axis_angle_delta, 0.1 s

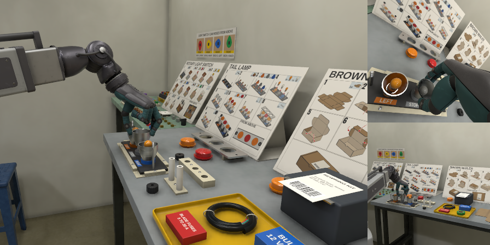R 595 303 78, 1 0 -100, 100 -4 1, 46, tips 15 15 122, 24 76 123, 6 77 123, -8 28 65, -17 31 57. Base. Camera 638 -459 282, 10 97 -23, 100 -9 3

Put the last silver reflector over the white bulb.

position: 0.0 0.0 -1.0; rotation: 0.80 -0.20 -0.57 0.1; gripper: 3.1; thumb: 0.1 1.3 -0.2; index: -0.1 -0.6 -0.1; middle: 0.0 -0.6 -0.2; ring: 0.0 0.0 -0.1; little: 0.1 0.0 0.1
base: 0.0 0.0 0.0
